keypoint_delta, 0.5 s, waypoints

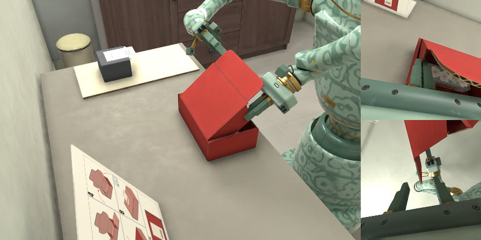R 110 505 917, 34 0 -94, 60 77 22, 50. L 167 578 680, -77 57 -29, -39 -7 92, 1. Base. Camera 703, -2 66 76, 100 3 0

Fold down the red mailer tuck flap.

R513502465530536511471459489 L497502498508508498504508506 B500500500
